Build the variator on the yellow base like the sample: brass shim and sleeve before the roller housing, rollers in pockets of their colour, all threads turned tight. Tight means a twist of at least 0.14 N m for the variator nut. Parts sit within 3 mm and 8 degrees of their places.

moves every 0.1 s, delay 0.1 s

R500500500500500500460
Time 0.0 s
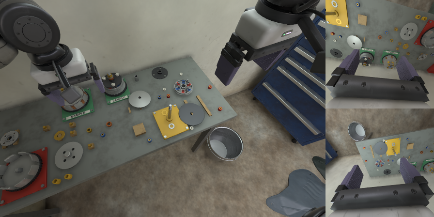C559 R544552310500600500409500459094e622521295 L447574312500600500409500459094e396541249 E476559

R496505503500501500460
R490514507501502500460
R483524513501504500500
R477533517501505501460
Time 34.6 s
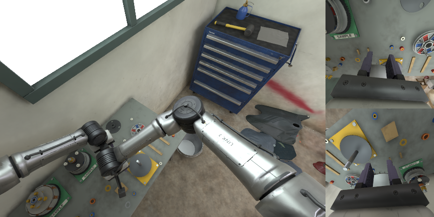C558 R452675273496600496422494438035e524604310 L431676300495600499579505561036e390589244 E476559

R547495503503494499500 L547494489500493497500
R544501503502494499500 L544500490499493497500
R537505503502495499500 L538504491499494497500
R524507503502496499500 L527507492500495497500
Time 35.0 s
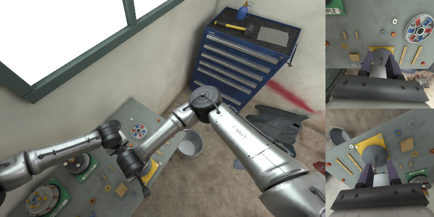C558 R473673272499600498428498430035e538601317 L449673297497600500572502569036e395590249 E476559

R512507503 L516508494
R503503503 L508505495
R499500504501500501500
L504500497499499499500
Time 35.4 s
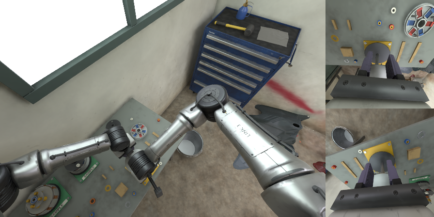C558 R481676272500600499431499427035e543602318 L456676296499600501569500572036e398594251 E476559

Le502499502
hold
hold
hold
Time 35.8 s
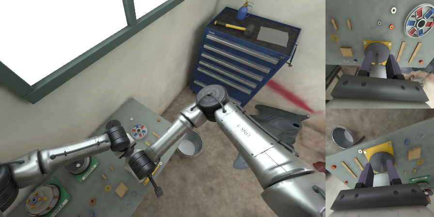C559 R482673273500600499431499428035e544598318 L457672297499600501569500572036e398589253 E476559

R498501504502501501500 L504504497499500499500
R498504504503501501500 L504508497500500499500
R498511504 L504513497
R497516504 L504517497
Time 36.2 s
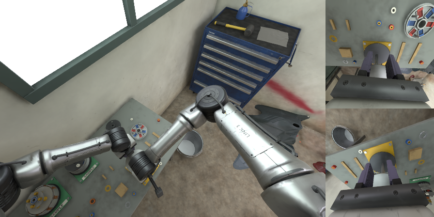C559 R482675273500600500431500428035e544599318 L457674297499600502569499572036e399590253 E476559

R497516504 L504518497
R497515504 L504518497
R497522503 L504524497
R497530503 L504532497
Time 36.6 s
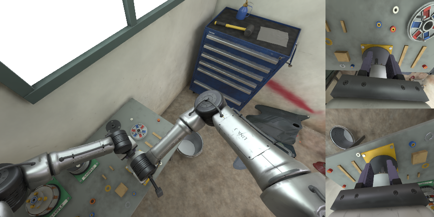C559 R482683273500600500431500428036e543603316 L457682297499600502569499572036e400595253 E476559

R498535503 L504536497
R498533504 L504534497e513519501
R498525504 L504526497
R497515504 L504516497
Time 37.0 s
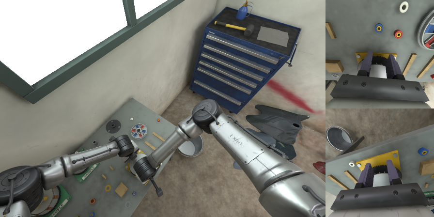C558 R481701272500600500432500427036e541615312 L456700296499600502568499573036e405607251 E476559

L504508497
R497501503
hold
hold
R502501500 L501501500
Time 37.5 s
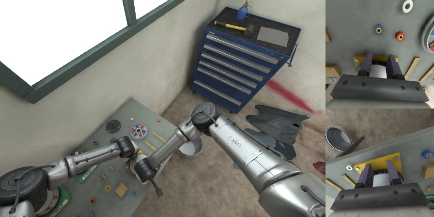C559 R482699273500600500431500428036e542613311 L457699297499600502569499572036e407606252 E476559

R506499497 L497500502499500500504
R510492499500502500500 L493494502499498500500
R512482506500505500500 L489486498500496500500
R516471515500507500500 L480481488501492501500
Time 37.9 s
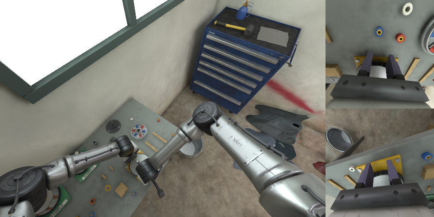C558 R484702271500600501430500428035e543616311 L455702296499600501568500574036e405609251 E476559

R521462519500507500500 L472481477501488501500
R523458521500508500500 L468487470500485501500
R522457521500508500500 L467493467500484501500
R523457522499508500500 L469499464500483501500e472494469
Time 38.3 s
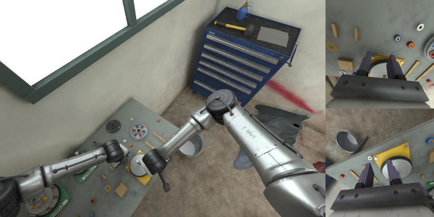C559 R493683280499600501422500437035e556602319 L444691289497600502555500583040e393600244 E476559

R523457522499508500500 L471502462500483501500
R524457522500507499500 L473505462500484501500
R523458522500507499500 L475508461500484502500
R523458522500508499500e533467502 L479510463500485502500
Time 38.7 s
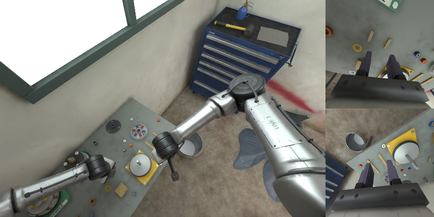C558 R502667289499600501416500446035e570592323 L431695271496600501532500595040e382602227 E476559

R523458522500508500500e534467499 L484512468500487501500
R524458522500508500500 L490511478500490501500
R524458523499508500500 L496509487500494500500
R524458523499507499500 L499505494
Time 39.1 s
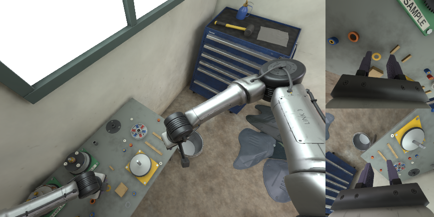C558 R512648299499600501410500456035e586578323 L423699257493600501512500599040e377604215 E476559

R523459523500508499500
R522463522500508500500
R521468520500507500500
R515479514500506500500
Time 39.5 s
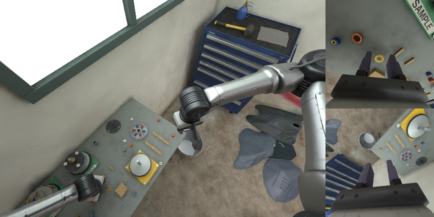C558 R522630309499600500406499467035e602568318 L423701256494600500510500600040e377605214 E476559

R509490508500505500500
R504497504
hold
hold
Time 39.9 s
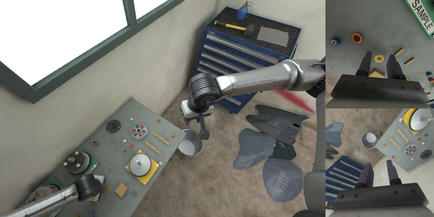C558 R527624313499600500403499474035e608566315 L423701256494600500510500599040e377605214 E476559

hold
L502507501500500501500
L503514502
L503516501
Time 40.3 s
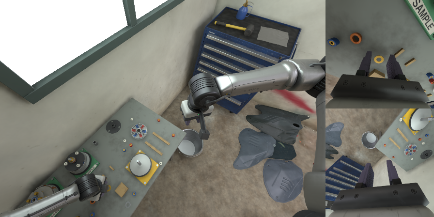C558 R527624313499600500403499474035e608566316 L424703256493600500510500599040e377606214 E476559

L501514500
L500511500501500500500
L500509501
L500505500
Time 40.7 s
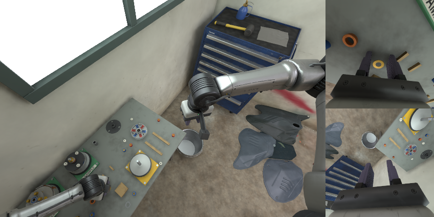C558 R527624313499600500403499474035e608566316 L424708256493600501510500599040e379610215 E476559

L500505500500500501483
hold
hold
hold
hold
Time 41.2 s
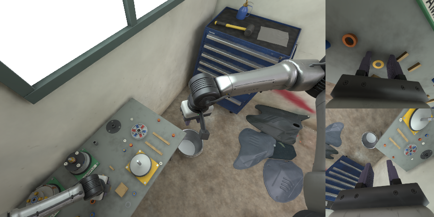C558 R527625313499600500403499474035e608566316 L424708256493600501510500599039e380610216 E476559

hold
hold
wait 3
L500503500
L500500500
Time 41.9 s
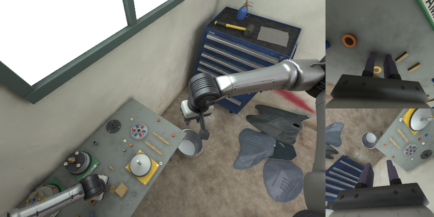C558 R527624313499600500403499474035e608566316 L424708256493600501510500599025e380610216 E476559

L500496500
L500491500
L499491500
hold
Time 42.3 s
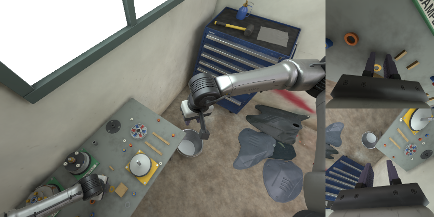C558 R527624313499600500403499474035e608566316 L424705256492600501510500599024e379609215 E476559

hold
hold
L500497499500497500516
L500492499500493499500
L500488498500489499500
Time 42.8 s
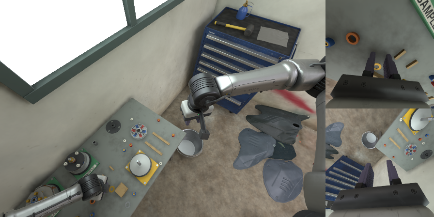C558 R527624313499600500403499474035e608566316 L424705256492600501508500600024e378608215 E476559

L500486498500487500500e495493496
Re499495500 L501489498500487500500
L501495498500489500500
L500502498500493499500
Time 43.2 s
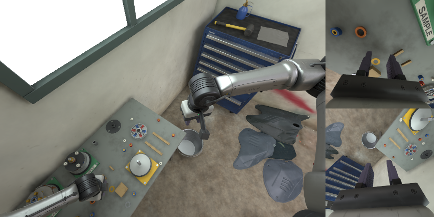C558 R527624313499600500403499474035e608565316 L424699256493600500490500600040e377606213 E476559

L500506499500497500500
L500504500500499500500
hold
hold
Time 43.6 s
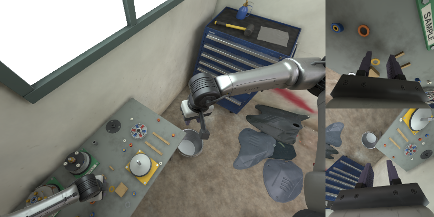C558 R527624313499600500403499474035e608564316 L425700255493600499484500599040e377607212 E476559

hold
L502499500500497500500
L504497499500493500500
L507494497500490500500
